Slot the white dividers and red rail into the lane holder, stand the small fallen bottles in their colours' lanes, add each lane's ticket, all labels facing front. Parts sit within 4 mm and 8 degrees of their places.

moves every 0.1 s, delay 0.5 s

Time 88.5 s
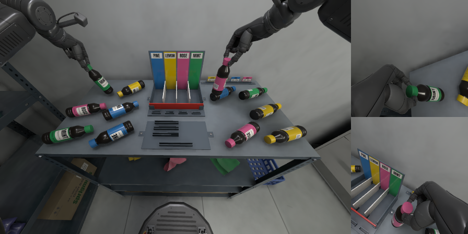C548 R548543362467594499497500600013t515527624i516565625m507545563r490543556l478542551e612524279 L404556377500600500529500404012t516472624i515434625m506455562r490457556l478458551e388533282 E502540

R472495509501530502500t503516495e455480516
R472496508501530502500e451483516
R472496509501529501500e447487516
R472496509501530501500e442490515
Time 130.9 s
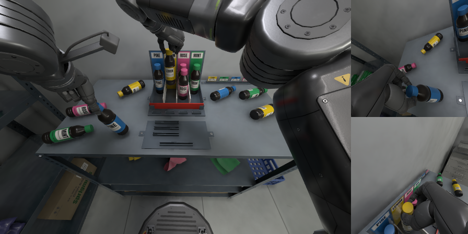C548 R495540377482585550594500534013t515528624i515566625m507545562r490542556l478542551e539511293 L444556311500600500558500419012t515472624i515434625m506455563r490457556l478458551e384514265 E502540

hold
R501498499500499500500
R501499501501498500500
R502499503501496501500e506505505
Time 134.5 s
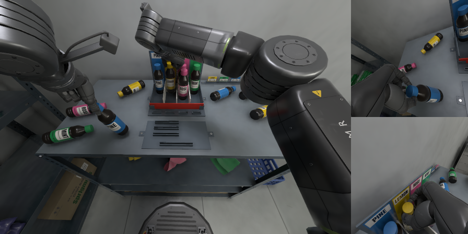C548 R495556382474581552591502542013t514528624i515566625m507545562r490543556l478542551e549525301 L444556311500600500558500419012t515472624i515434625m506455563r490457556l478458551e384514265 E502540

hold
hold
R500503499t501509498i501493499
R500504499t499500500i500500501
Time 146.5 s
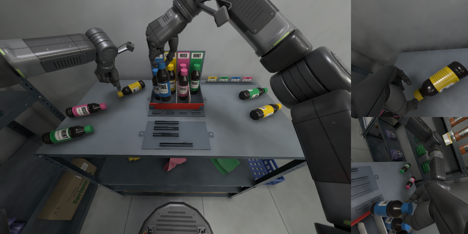C548 R485540349481593531414499448012t515528624i515565626m506545562r489542556l478542551e560529303 L429578372503600497570496428022t515479624i515427626m506456574r490460566l478461559e401523289 E502540

hold
L500499499
hold
R503499498
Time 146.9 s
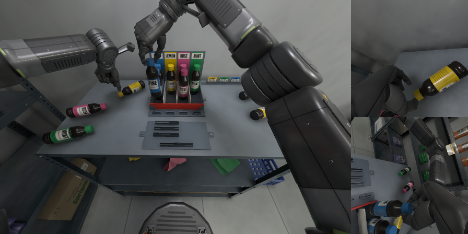C548 R480540353475592532421500439012t515528624i515565626m506545562r489542556l478542551e552528302 L430578372502600497570496428022t515479624i515427626m506456574r490460566l478461559e401523289 E502540

R504499498
hold
hold
hold
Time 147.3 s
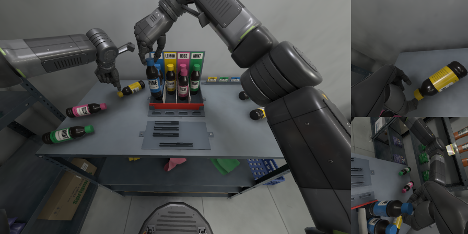C548 R479540354475591532421500439012t515528624i515565626m506545562r489542556l478542551e552528302 L430578372502600497570496428022t515479624i515427626m506456574r490460566l478461559e401524289 E502540

R501499499501500501500 L501505499t500501501
R502499499501500502500 L502512499500499500500
R503500500502500504500 L502519498t500501500
R504500500502500504500e511505501 L502520499
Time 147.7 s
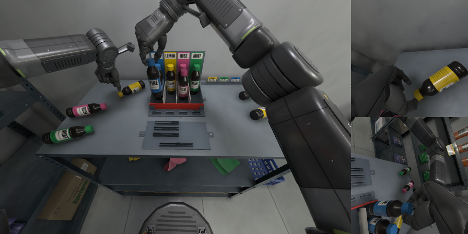C548 R480540354475591532421500439012t515528624i515565626m506545562r489542556l478542551e553528302 L430578372502600497570496428022t515479624i515427626m506456574r490460566l478461559e401524289 E502540

R504504500503500504500e514507502 L501518499
R503509501502500503500e509509503 L501512499
R502517502e507514503 L501506498
R501521503500499501500e504515502
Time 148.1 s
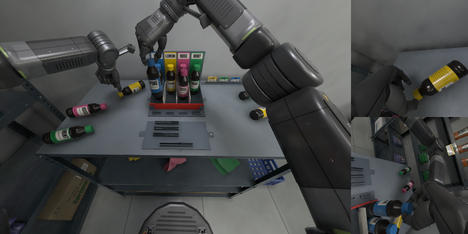C548 R480540354474591533421499439012t515528624i515565626m506545562r489542556l478542551e554529303 L430582372502600497570496429023t515480625i515427626m506456574r490460566l478461559e401525290 E502540

R501524502e505516502
R501525501e505517502
R502521500e505514502
R501515500
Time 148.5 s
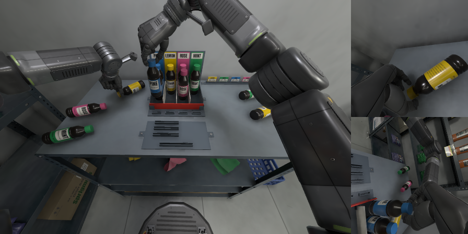C548 R481542354470589535421498439012t515528624i515565626m506545562r489542556l478542551e558531303 L430587372502600497570496429023t515480624i515427626m506456574r490460566l478461559e401527291 E502540

R501507499
hold
hold
hold
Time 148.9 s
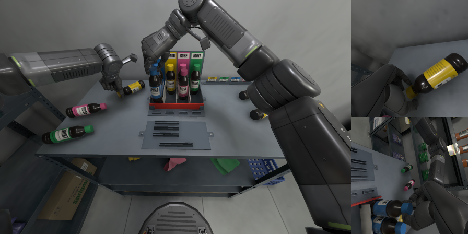C548 R481552356469588535421497438012t515528624i515565626m506545562r489542556l478542551e561538305 L430588372502600497570496429023t515480624i515427626m506456574r490460566l478461559e401528291 E502540

hold
hold
hold
L502498499
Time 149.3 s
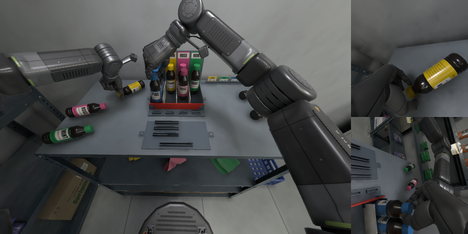C548 R480556356469588535422497438012t515528624i515565626m506545562r489542556l478542551e561539305 L430588372502600497570496429023t515480624i515427626m506456574r490460566l478461559e401528291 E502540

hold
hold
hold
R501500499 L501499499t500498500i499503500
R501501500 L501500499501500500500t500496500i499505500
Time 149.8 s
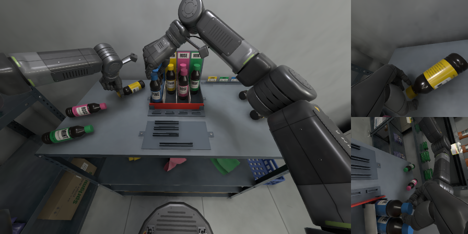C548 R481556356469589535421497438012t515528624i515565626m506545562r489542556l478542551e561539305 L430588372502600497570496429023t515480624i515427626m506456574r490460566l478461559e401528291 E502540

Lt500496500i500506500
R502501500 Lt500496500i500506500
R502503500 Lt500497500i500506500
R502506499 Lt500497501i500506500
R501504499 Lt500501500i500502499
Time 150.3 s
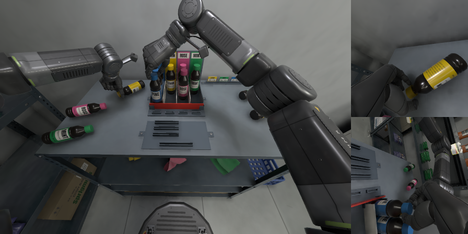C548 R481556356469588535422497438012t515528624i515565626m506545562r489542556l478542551e561540305 L430588372503600497570496429021t515478624i515429626m506456574r490460566l478461559e401528291 E502540

Lt500493499i501508498m500500499r500500499
Lt501486496i502513495m500500497r500500497l501500497
R501502499 Lt502482495i503517495
Lm500500497r500500497
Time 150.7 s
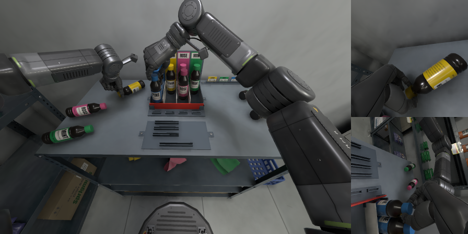C548 R481558357469588535422497438012t515528624i515565626m506545562r489542556l478542551e561541305 L430588372503600498570497429015t515475624i515435626m506456574r490460566l478461559e401528291 E502540

Lt501482495i503517495m500500497r500500497l501500498
Lm500500497l500500498
Rt501508498i502491497 L501495499m500500497r500500497l500500498
R501502499t501500500i500499500 L502489499500500501500m500500497r500500497l500500498
